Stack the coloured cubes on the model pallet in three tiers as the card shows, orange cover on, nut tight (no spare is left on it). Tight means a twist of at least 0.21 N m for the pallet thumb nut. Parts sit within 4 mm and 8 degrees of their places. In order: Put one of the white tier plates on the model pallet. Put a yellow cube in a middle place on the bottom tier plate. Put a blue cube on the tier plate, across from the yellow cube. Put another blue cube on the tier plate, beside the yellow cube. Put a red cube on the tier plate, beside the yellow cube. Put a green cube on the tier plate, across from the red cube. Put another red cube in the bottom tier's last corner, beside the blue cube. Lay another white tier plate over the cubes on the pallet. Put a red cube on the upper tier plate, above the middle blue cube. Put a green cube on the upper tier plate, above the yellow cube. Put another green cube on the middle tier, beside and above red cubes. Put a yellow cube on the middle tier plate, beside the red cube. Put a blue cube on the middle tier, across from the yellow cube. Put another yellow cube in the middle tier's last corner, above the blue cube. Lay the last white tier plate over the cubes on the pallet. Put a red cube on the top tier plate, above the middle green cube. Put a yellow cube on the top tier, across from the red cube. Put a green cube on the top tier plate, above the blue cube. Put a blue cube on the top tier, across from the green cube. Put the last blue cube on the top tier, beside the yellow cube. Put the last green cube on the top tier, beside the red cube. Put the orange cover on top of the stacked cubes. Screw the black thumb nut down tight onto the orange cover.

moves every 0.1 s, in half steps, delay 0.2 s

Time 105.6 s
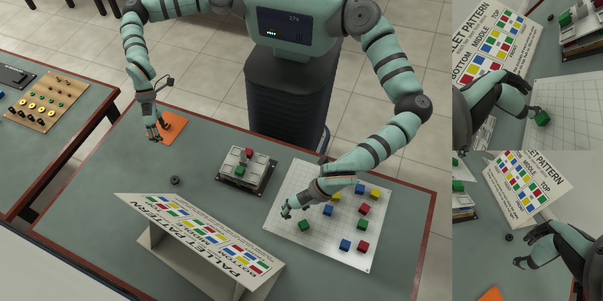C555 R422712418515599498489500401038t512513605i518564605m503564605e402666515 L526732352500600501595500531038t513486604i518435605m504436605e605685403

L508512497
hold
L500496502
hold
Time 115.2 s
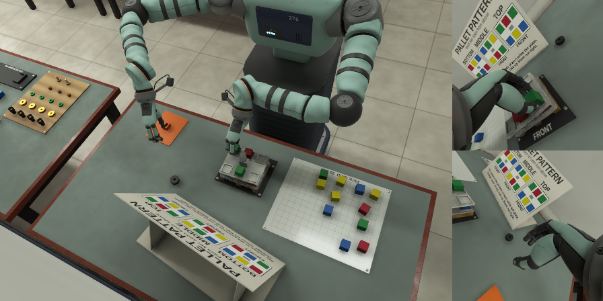C555 R422712418515599498489500401038t512513605i518564605m503564605e402666515 L481730411499600500539500592020t513476604i519444605m504443605e559680403

L504498502
Lt503481493
hold
hold
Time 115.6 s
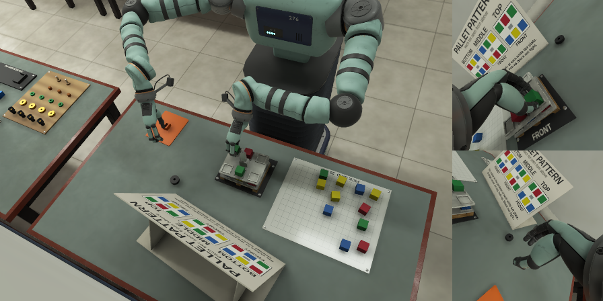C555 R422712418515599498489500401038t512513605i518564605m503564605e402666515 L481731411499600500539500592020t513476604i519444605m504443605e559680403

L504498502500504500500
L506498503500508500500t502479493i498514496m500507498
L506498503500508500500t503479492
L506498503500506500500
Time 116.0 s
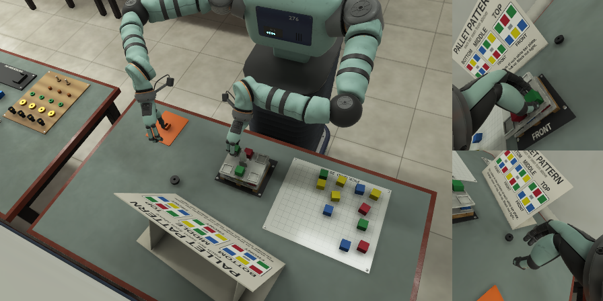C555 R422712418515599498489500401038t512513605i518564605m503564605e402666515 L481731411499600500540500592020t513476604i519444605m504443605e559681403

hold
Lt502480493
hold
hold
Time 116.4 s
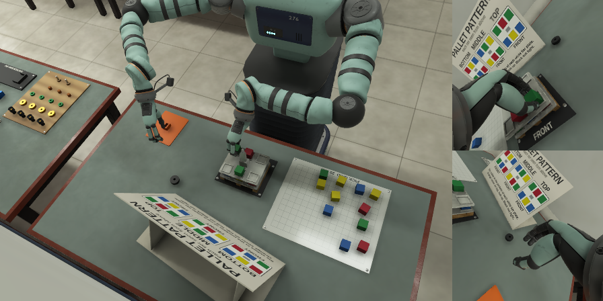C555 R422712418515599498489500401038t512513605i518564605m503564605e402666515 L481731412499600500544500590019t514475604i517443606m503443605e561681403

Lt501490497i500507498m500503499
Lt501500500i500500501m500501500
Lt500501500i500499500m500499500
Lt500501500i500498500m500498500
L504494502t500501500m500497500
L504488502t500502500i500497500m500497500
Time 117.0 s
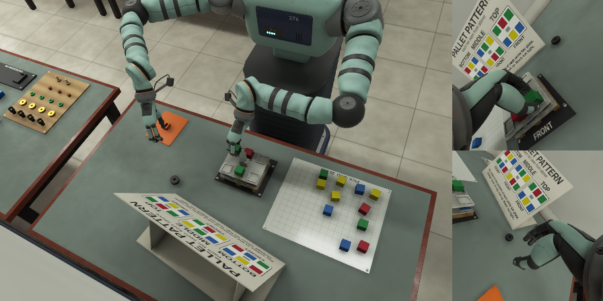C555 R422712418515599498489500401038t512513605i518564605m503564605e402666515 L481731412499600500544500590023t514478604i517442606m503442606e561681403

L504474500t500508500i500493500m500493500
L506460503t499508500i500495500m500495500
L521448508500496500500i501497499
L541442514500494500500
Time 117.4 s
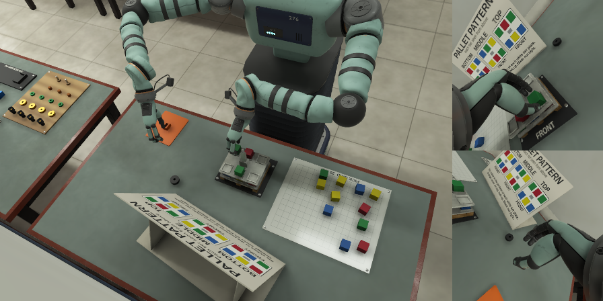C555 R422712418515599498489500401038t512513605i518564605m503564605e402666515 L482727412499600500544500590032t514482604i517437606m503437606e561679402

L559452516500494500500
L571466511500492500500
L581482492500492498500
L587496473502492498500
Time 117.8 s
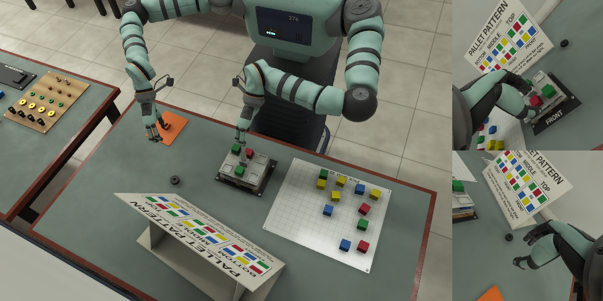C555 R422712418515599498489500401038t512513605i518564605m503564605e402666515 L491717414498600500540501592038t513486604i518436605m503435606e566671400

L591508457502490498500
L590516449500490498500
L588520445500490498500
L584520442500490498500
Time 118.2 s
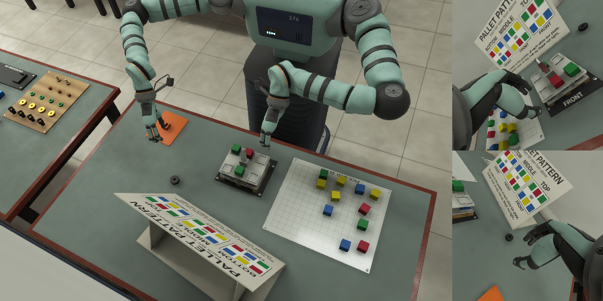C555 R422712418515599498489500401038t512513605i518564605m503564605e402666515 L510717407499600501534500594038t513486604i518436605m503435606e584668397

L582520440498490498500
L581522438498490500500
L579526438500490500500
L578528440500490498500
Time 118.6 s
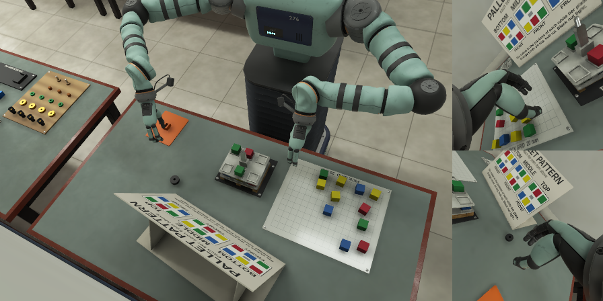C555 R422712418515599498489500401038t512513605i518564605m503564605e402666515 L529722394500600500527500596038t513486604i518436605m503435606e606669401

L578528440498490498500
L576530441498490500500
L568534449500492500500
L555534457500494500500
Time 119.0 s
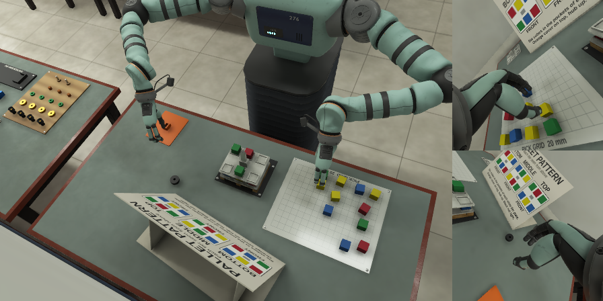C555 R422712418515599498489500401038t512513605i518564605m503564605e402667515 L546729380500600500519500598038t513486604i518435605m503435606e622668408

L537530470498494500500
L522524484
L509512495
hold
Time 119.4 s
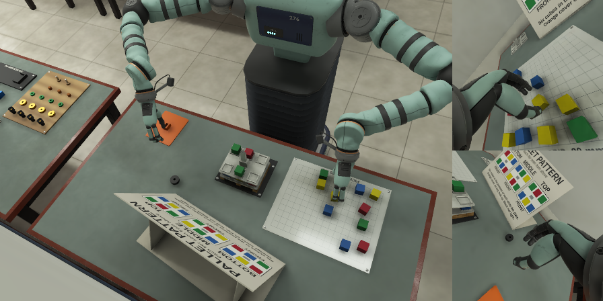C555 R422712418515599498489500401038t512513605i518564605m503564605e402667515 L557737371500600500515500599038t513486604i518435605m503435606e629668413

hold
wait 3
L498498504
hold
L500496502
